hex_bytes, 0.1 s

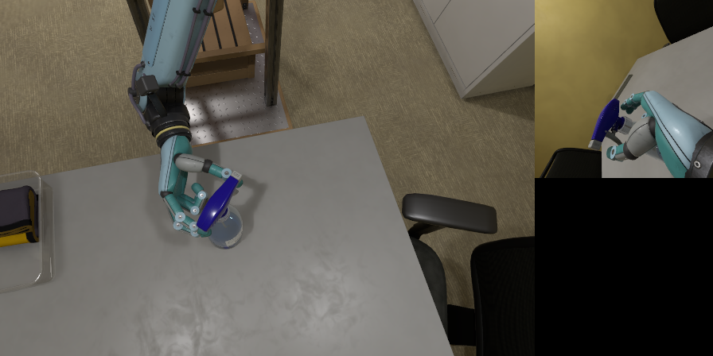R -44 520 137, 85 0 -53, -53 11 -84, 74, tips 15 1 124, 24 90 125, 7 89 125, -10 40 66, -22 39 59. Camera 719, 6 94 34, 100 -6 0

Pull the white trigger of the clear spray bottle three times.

8008008008008008003EA80080080080080080080180C7FD800800800800800800
